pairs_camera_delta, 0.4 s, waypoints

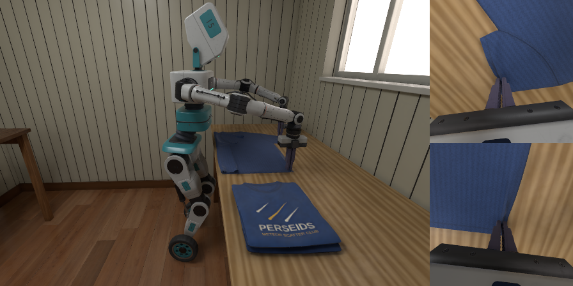R 379 123 1082, 1 94 35, 100 -2 4, 5. L 475 -49 1546, 1 94 34, -88 -16 44, 5. Base. Camera 507, 0 -94 -35

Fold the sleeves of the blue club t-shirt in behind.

R: position x=-6 y=+3 z=+0 rotation rx=+0.0 ry=+0.0 rz=+0.1 grip=+1 | L: position x=-6 y=+1 z=+4 rotation rx=+0.6 ry=-0.1 rz=+0.3 grip=+1 | base forward=+0 left=+0 turn_left=+0.0
